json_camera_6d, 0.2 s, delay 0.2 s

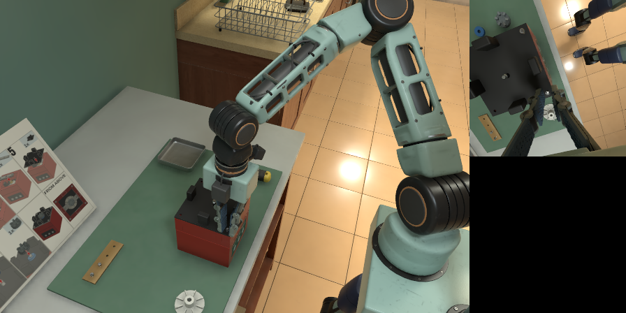R -15 152 864, -5 74 67, 89 33 -31, 16. Base. Camera 855, 5 -74 -67
{"arm": {"position": [-0.015, 0.152, 0.864], "rotation": [0.451, -0.580, 0.678, 0.892, 0.332, -0.308], "gripper": 0.016}, "base": [0.000, 0.000, 0.000]}

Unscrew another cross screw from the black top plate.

{"arm": {"position": [-0.015, 0.153, 0.865], "rotation": [0.989, -0.061, 0.138, 0.144, 0.667, -0.731], "gripper": 0.016}, "base": [0.000, 0.000, 0.000]}
